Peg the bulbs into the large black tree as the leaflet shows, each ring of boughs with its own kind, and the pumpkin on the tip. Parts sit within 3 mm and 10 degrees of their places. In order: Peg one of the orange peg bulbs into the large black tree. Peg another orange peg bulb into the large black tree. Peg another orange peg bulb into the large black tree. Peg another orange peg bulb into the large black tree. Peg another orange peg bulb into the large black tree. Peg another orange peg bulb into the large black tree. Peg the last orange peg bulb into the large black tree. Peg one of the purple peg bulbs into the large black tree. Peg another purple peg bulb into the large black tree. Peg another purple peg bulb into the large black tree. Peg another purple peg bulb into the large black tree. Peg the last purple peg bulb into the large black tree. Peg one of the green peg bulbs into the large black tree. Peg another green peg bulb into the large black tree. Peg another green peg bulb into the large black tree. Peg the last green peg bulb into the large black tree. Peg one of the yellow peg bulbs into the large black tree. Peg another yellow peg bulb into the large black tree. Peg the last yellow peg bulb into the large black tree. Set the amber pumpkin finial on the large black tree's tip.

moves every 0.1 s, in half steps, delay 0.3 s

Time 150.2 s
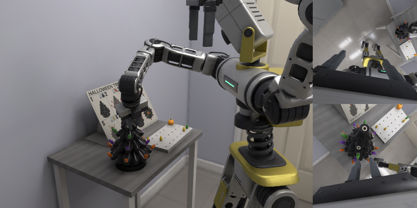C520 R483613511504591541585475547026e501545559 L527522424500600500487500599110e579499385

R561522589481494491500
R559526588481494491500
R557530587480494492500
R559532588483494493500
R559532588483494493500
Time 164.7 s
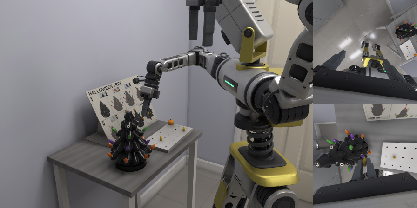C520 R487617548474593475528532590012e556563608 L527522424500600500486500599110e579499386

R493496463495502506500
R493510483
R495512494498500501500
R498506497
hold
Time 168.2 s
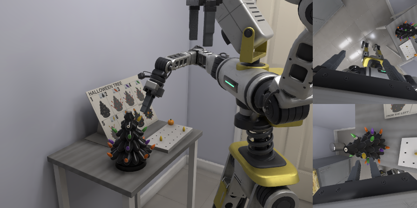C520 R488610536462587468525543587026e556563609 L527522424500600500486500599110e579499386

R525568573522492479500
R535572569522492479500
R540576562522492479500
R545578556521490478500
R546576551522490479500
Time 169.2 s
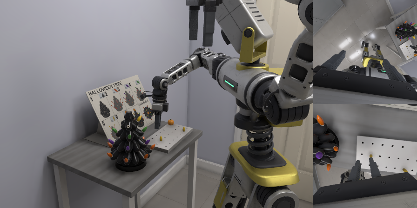C520 R504643567496600496521505598026e561564609 L527522424500600500486500599110e579499386

R501508502
hold
hold
hold
hold
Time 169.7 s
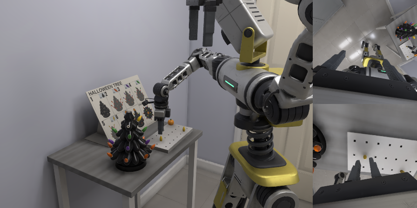C520 R507650570500600500519500598026e559564609 L527522424500600500486500599110e579499386

hold
R502522499
R502544499
R500548500
R500536500
R500522500
R500510500
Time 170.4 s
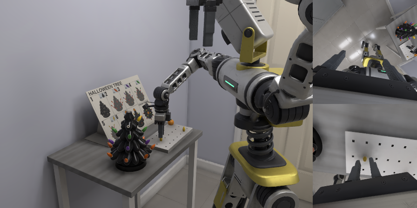C520 R507656569500600500519500598026e557565609 L527522424500600500486500599110e579499386

hold
hold
R500500500500500500474
hold
hold
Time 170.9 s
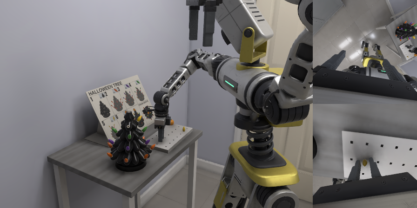C520 R507660569500600500519500598026e554566608 L527522424500600500486500599110e579499386

hold
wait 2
R500478500
R500456500
R496444498499502498500
R491440494498506494500
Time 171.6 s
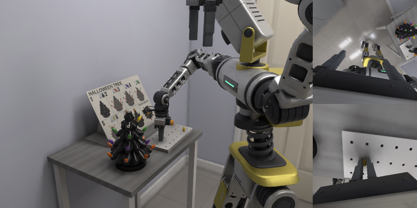C520 R507659569500600500519500598012e555565608 L527522424500600500486500599110e579499386

R477432485498512487500
R460424475495516479500
R447422467492518476500
R442424460492520476500
R438428456492522476500
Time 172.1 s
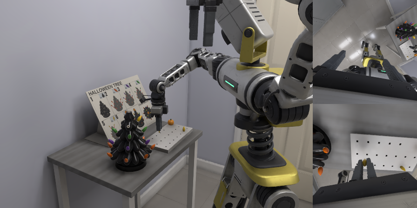C520 R502641567508600497527500596012e554564608 L527522424500600500486500599110e579499386

R435432453493522473500e409482459 Le500500500
R431440449493520473500
R429446445492520476500
R428454441492522476500
R427458439492522476500
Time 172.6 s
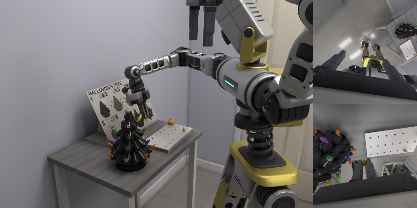C520 R485622555530594486545499589012e530561599 L527522424500600500486500599110e579499386

R426466438492520476500
R430474440492518479500
R445484451495514486500
R463492465498508494500
R483502480500504497500
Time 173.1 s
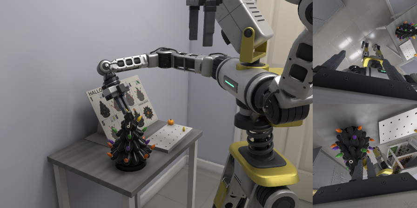C520 R466612538547584472560493580012e508561577 L527522424500600500486500599110e579499386

R497510490
R502510496
R502506499
hold
hold
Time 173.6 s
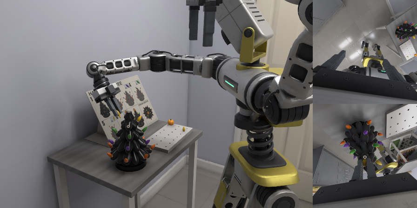C520 R461612533549582470562491578012e504562569 L527522424500600500487500599110e579499386

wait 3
R506506498
R509512496
R509516496
R508514494
R508516494
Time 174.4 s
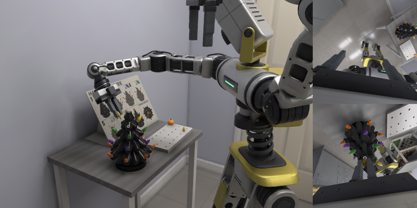C520 R462613532548582470563491578012e504562570 L527522424500600500486500599110e579499386

R509514496
R506510498
hold
hold
R502502499500500500514
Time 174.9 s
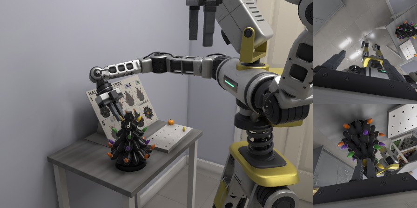C520 R464617531548582470563491577012e505564572 L527522424500600500486500599110e579499386

hold
hold
hold
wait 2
R487480507
R478462514
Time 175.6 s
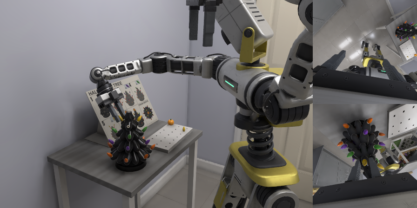C520 R465617531548582470563492577026e505564573 L527522424500600500486500599110e579499386

R476460515
R484468516
R501478522
R522488534501502502500e525484541
R543494553502508503500
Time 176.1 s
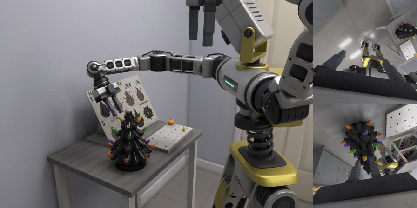C520 R460609534548582470563492577026e504561569 L527522424500600500486500599110e579499386

R561494567504514505500
R570498573506516505500
R573500573506518505500
R573504573506518505500
R574508572506518505500
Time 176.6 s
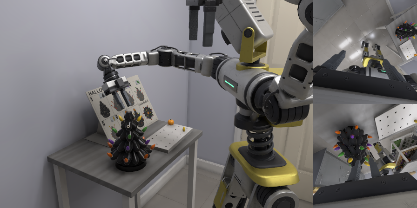C520 R473607548543585469569492571026e518558588 L527522424500600500487500599110e579499386

R577514570506518505500
R578520567507520507500
R578528564507520507500
R577532563506518505500
R578536560506518505500
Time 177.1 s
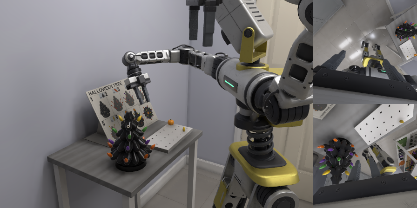C520 R493610567531589467581492557026e545561606 L527522424500600500486500599110e579499386

R578542557507518507500e609514508
R579548552507518507500e609516501
R577552548505518506500e603514492
R575556547505518506500e603508485
R575560542507518507500e594504479
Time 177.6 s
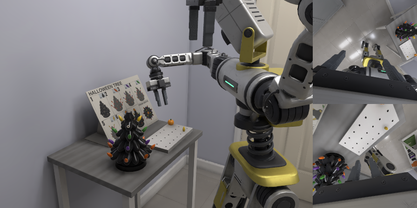C520 R512620581521593469590495544026e569564610 L527522424500600500486500599110e579499386

R572564539507518507500e586502475
R568566537506518505500e575504473
R554562530505514504500
R534558520505510504500
R517548510
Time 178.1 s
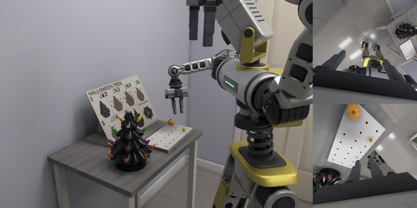C520 R534638594509595471597499526026e599567604 L527522424500600500486500599110e579499386

R505538504
R500524500
R500512500
hold
hold
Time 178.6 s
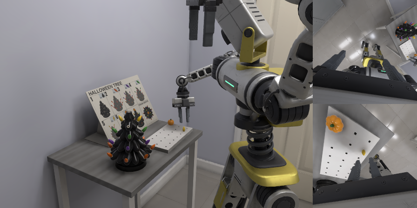C520 R539649596506596473598500522026e601567603 L527522424500600500486500599110e579499386

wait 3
R499522498e494510502
R497544500e486516505
R498546501
R501536502
R500522500
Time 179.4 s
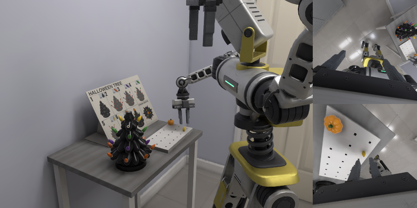C520 R539653596506596473598500522026e599569603 L527522424500600500487500599110e579499385

R500510500
hold
hold
R500500500500500500474
hold
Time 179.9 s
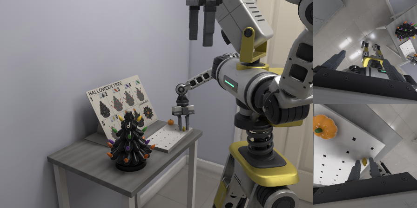C520 R539660596506596473598500522026e597570604 L527522424500600500486500599110e579499386

hold
hold
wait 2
R500478500
R499454498
R496446495500502500500e521492492
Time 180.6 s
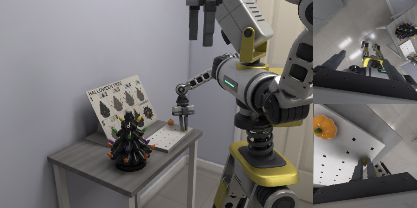C520 R539660596506596473598500522012e597570604 L527522424500600500486500599110e579499386

R490448490503502500500e515496494
R474446474506504501500e500494500
R458440456508506501500e485494506
R446436443511510502500e474496511
R442434436514512502500
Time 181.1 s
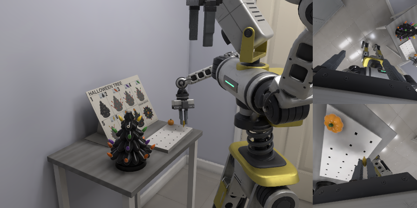C520 R537648595505597475598500520012e601567603 L527522424500600500486500599110e579500386

R438434434515514504500
R438436434515514504500
R438438434515514504500
R437438432515512504500
R437440430515512504500
